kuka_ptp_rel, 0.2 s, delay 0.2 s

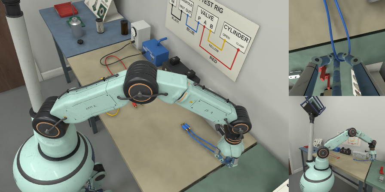R joints 31 45 66 0 55 6, 549 -352 88, 7 -12 -99, 80 -59 13, 5, tips 0 -10 148, 9 5 148, -10 5 148. Torso joints 280. Base. Camera 45 -589 924, 31 61 -73, 90 -43 2

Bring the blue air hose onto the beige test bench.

PTP_REL {A1 -2.44, A2 -6.93, A3 6.10, A4 -4.91, A5 -2.88, A6 8.98}
GRIP(1.2)
